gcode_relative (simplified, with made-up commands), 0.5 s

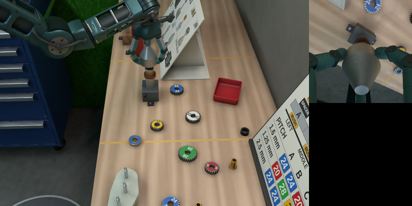R 601 38 175, 0 0 -100, -43 -90 0, 52, tips 0 -33 152, 30 18 152, -30 17 152. Base. Camera 204 -832 858, 31 66 -68, 89 -45 -3

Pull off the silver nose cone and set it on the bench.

G91 G1 X-21.1 Y90.2 Z8.6 A0.0 B0.0 C0.0 S37.4
